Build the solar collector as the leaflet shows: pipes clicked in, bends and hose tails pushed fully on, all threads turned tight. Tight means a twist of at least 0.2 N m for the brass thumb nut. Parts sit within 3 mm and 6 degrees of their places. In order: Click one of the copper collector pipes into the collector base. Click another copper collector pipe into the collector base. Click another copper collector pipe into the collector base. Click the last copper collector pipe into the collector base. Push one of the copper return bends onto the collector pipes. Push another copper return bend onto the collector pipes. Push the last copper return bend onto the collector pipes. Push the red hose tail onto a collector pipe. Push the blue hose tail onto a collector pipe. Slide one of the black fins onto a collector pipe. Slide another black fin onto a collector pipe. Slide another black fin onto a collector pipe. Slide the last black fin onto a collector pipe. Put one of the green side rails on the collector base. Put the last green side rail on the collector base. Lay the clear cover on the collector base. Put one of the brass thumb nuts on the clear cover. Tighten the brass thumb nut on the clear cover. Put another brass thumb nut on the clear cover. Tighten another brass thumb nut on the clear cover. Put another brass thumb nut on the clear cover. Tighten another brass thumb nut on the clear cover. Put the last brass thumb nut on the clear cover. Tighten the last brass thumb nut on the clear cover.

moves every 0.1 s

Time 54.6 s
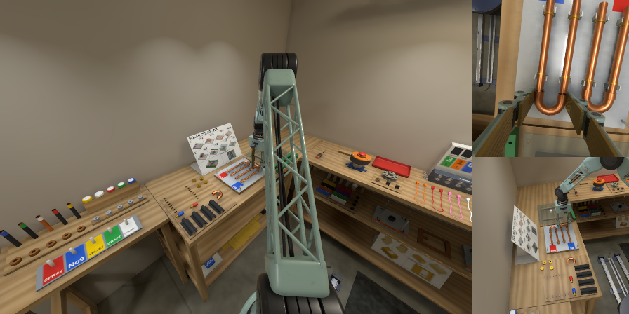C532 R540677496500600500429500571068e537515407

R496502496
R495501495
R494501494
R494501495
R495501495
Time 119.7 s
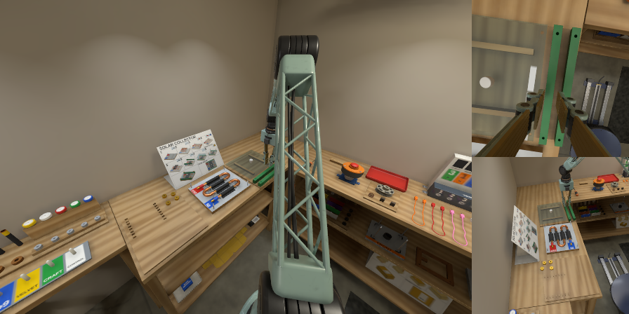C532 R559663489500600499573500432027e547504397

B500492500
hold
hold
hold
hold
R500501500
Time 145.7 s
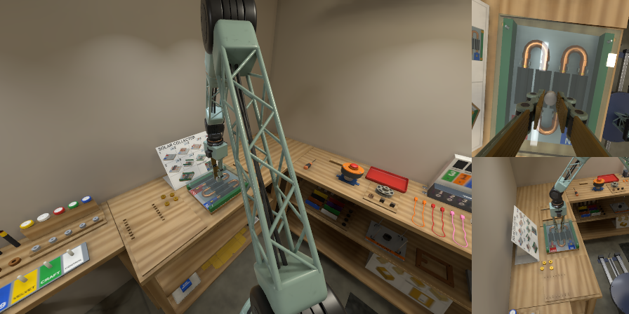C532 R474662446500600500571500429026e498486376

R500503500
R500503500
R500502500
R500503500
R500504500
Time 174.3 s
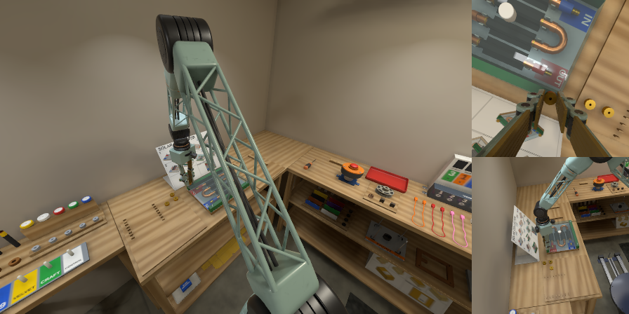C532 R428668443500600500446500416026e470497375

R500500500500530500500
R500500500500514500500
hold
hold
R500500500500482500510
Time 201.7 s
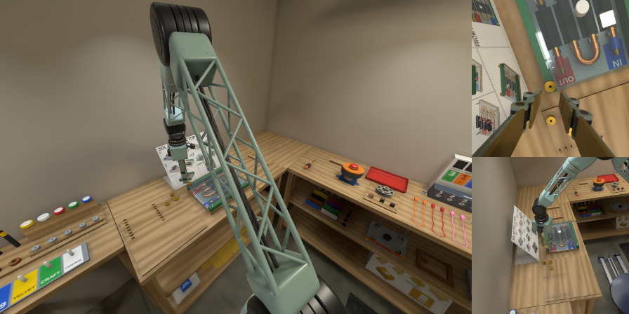C532 R424660441500600500537500407039e470493370

R490497495500466500500
R489498495500466500500
R490498495500466500500
R489499495500466500500
R489499495500466500500
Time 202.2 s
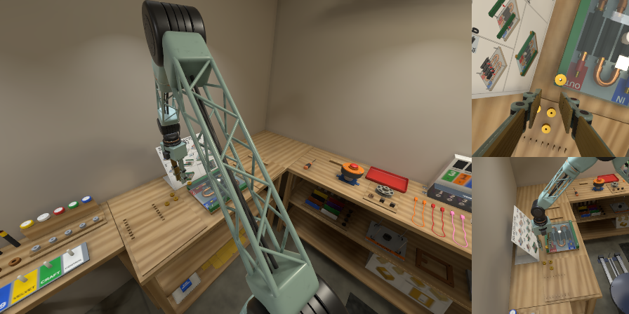C532 R418659438500600500585500448039e467492368

R489500495500466500500
R489500494500466500500
R490500494500466501500
R490500495499466501500
R490501495499466500500
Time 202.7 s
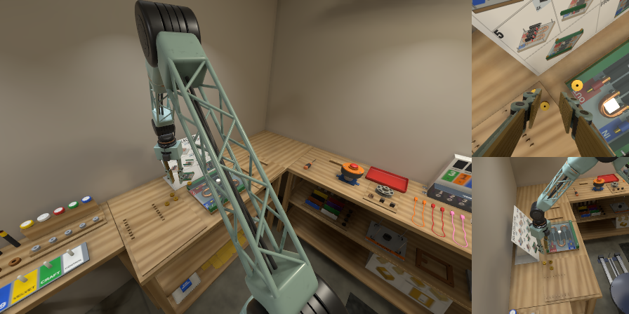C532 R413659435500600500600500509039e464493366

R489502495500466500500
R489502494500466500500
R490502494500467500500
R490503495500467500500
R490504495500466501500
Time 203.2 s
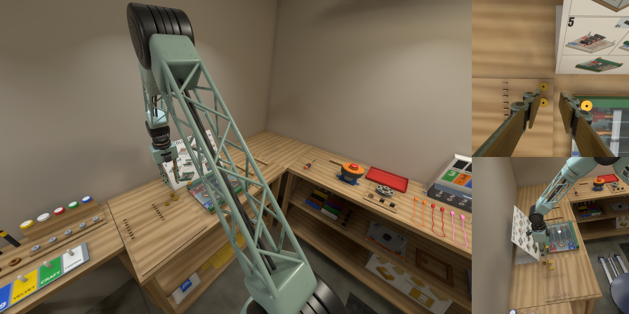C532 R407660432500600500575500566039e460494365

R490505495500466501500
R491507495500467500500
R493508496500470500500
R495513498500475500500
R497516499500482501500
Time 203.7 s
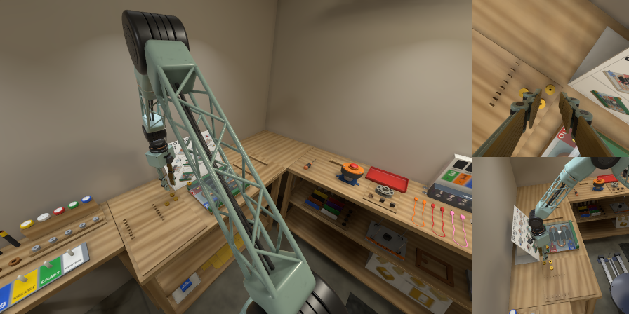C532 R403665430500600500529500596039e457497365

R498517500500490501500
R500514500
R500507500500500500500
R500502500
hold
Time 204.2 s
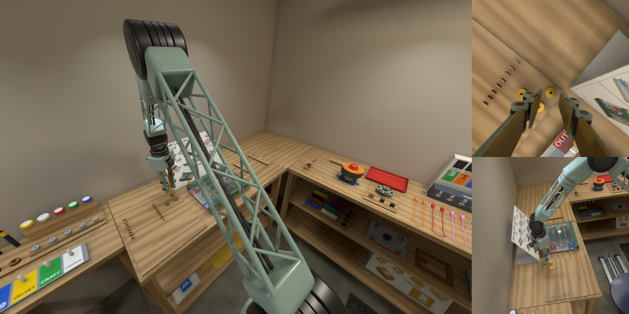C532 R403670430500600500524500597039e455500367

hold
R500507500
R500515500
R500522500
R500522500
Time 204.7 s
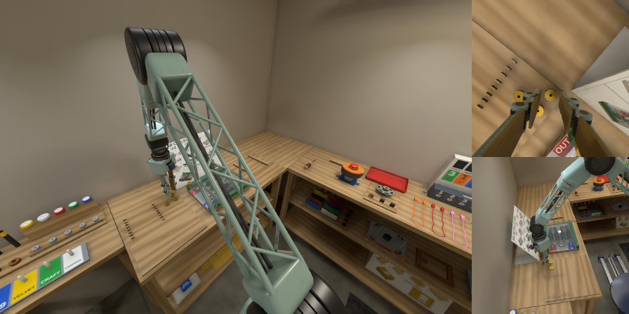C532 R403677430500600499524501597039e453503370

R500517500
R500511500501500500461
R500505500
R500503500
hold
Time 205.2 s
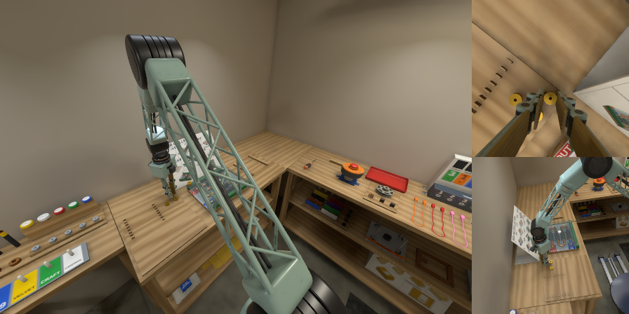C532 R403681430500600500524500597026e451506371

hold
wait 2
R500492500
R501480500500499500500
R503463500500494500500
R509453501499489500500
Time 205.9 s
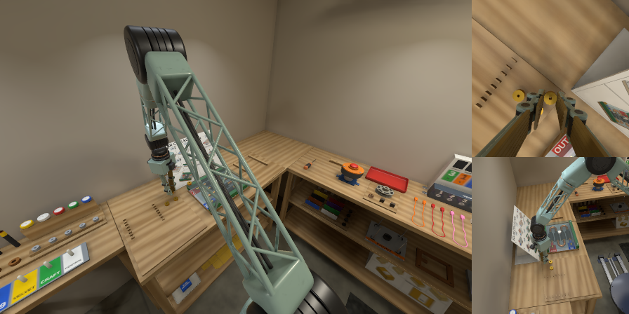C532 R403673430500600501521499598026e455501368

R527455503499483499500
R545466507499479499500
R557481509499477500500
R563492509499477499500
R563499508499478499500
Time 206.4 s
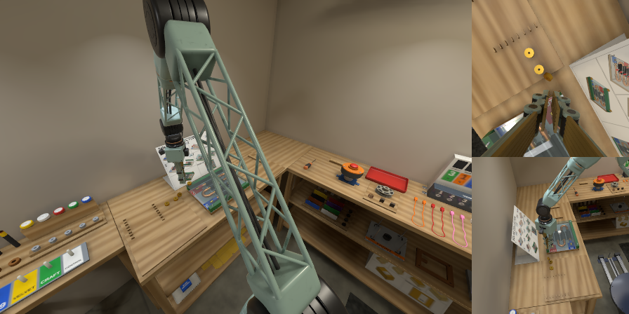C532 R427658433499600501483499599000e472487365

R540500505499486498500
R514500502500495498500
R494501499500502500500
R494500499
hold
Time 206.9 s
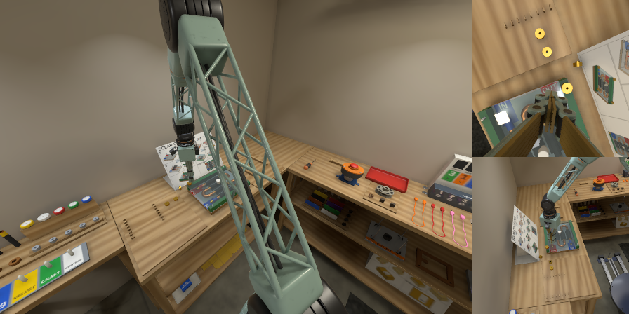C532 R436658435497600500473499596000e478485366

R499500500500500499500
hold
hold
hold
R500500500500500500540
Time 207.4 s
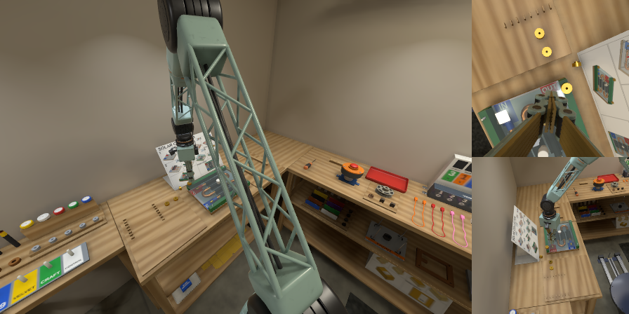C532 R436658435498600500473499596000e478486366

hold
hold
hold
hold
hold
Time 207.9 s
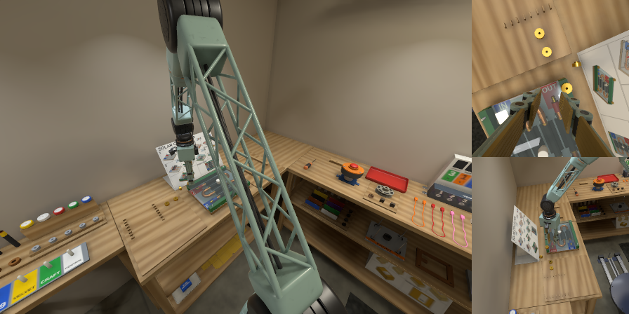C532 R436658435498600500473499596040e478486366

hold
hold
R497500501500505500486
R493501503500510500500
R488501505500517500500
R484501507500523499500
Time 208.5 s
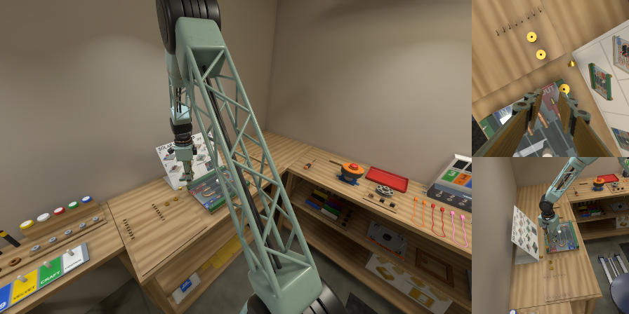C532 R433658436498600500487500599028e476487367

R480501508500528499500
R478502508500531500500
R478502509500532500500
R479503509500532500500
R478505509500532500500
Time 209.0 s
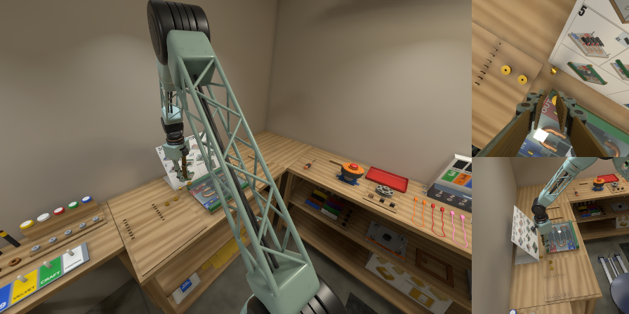C532 R422659440500600500542500591026e469492369

R479506508501532500500
R481508508501531501500
R483513506500527501500
R489517505500520501500
R493522502500513500500
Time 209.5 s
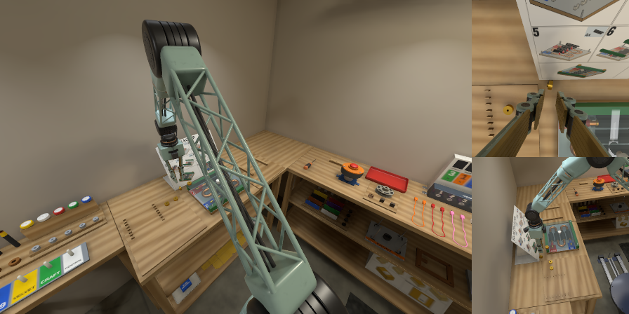C532 R412664444501600499582500558026e462500373

R497520501501506501500
R499514500
R500507500501500501500
hold
hold
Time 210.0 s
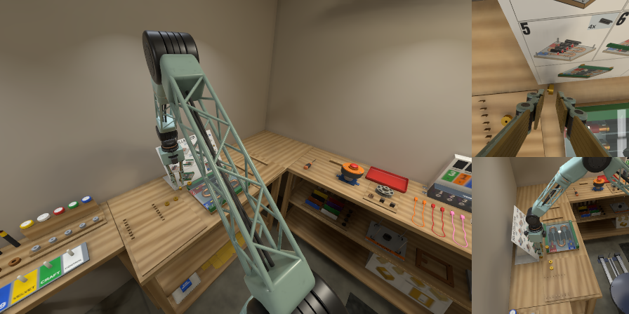C532 R411671444500600500585500553026e460504375

hold
R500507500
R500515500
R499522500
R500522500
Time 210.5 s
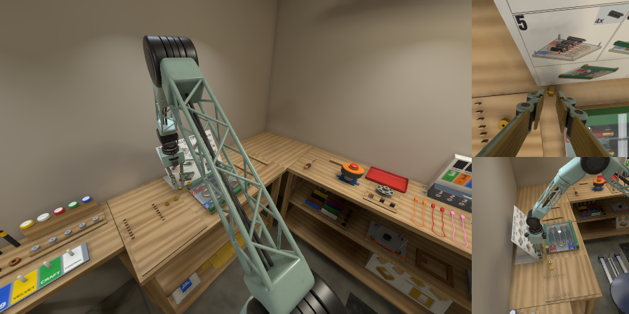C532 R411676444500600500585500553026e459507377

R500517500
R500511500501500501474
R500505500
R500503500500500500500
hold
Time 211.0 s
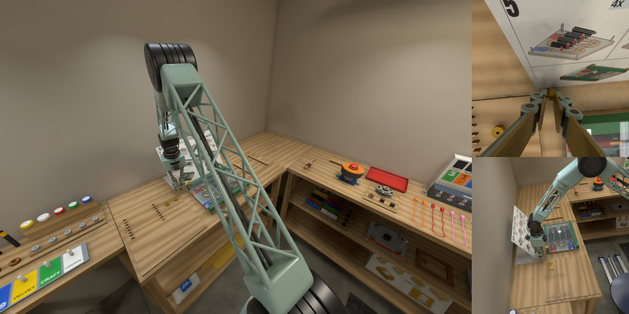C532 R411682444500600500585500553014e457510379

hold
hold
hold
R500493498
R501483496500500499500
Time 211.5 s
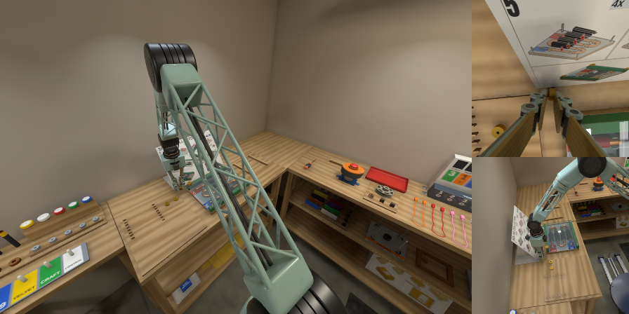C532 R411681443500600500585500553014e458509379

R503472491502499496500
R505468484505498492500
R506475473506498489500
R508485464507497487500
R509495459508497486500
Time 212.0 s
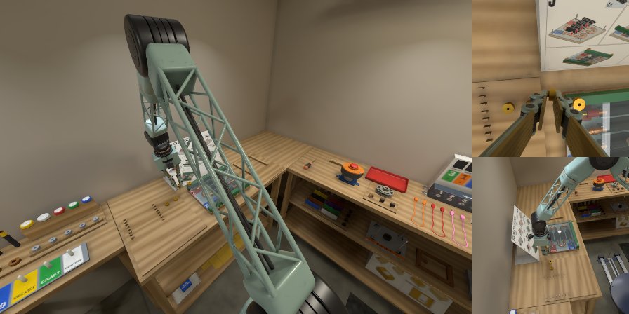C532 R414669433511599509582485555014e456497365

R509498457508497486500
R509500457508497486500
R509501458507497486500
R508503461507498487500
R507507466507498488500
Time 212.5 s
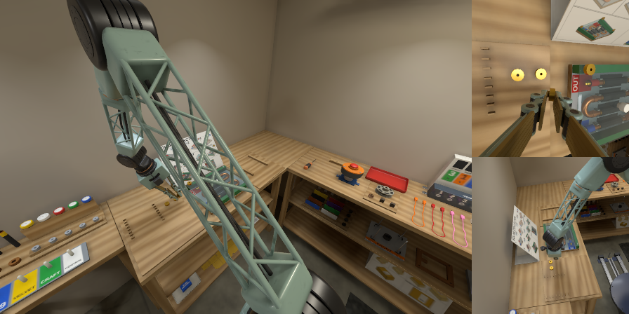C532 R419668411531591526573460555014e444493347

R505515476506498490500
R503521485505499491500
R502521493503499494500
R501518498502499496500
R500512500
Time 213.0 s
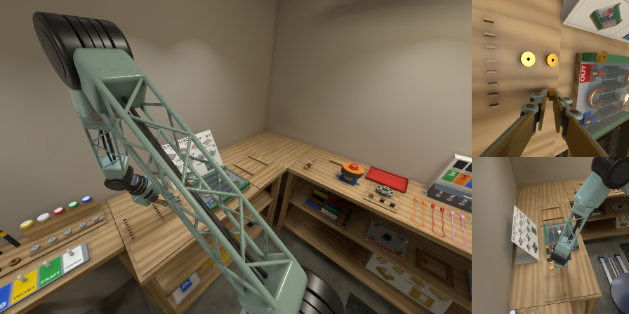C532 R421678404542584534565445553014e430502344

R500509500
R500504500
R500501500
hold
hold
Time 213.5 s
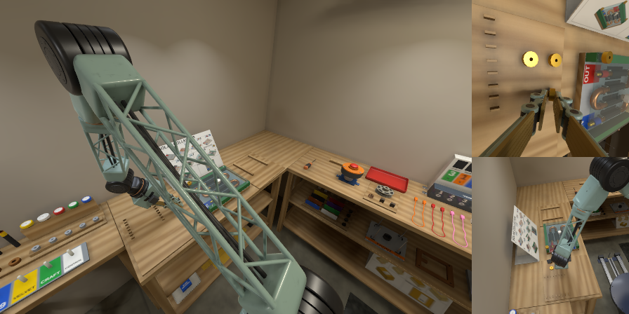C532 R421680404542584535565445553014e429504344

R500500500500500500510
R500500500500500500508
hold
hold
hold
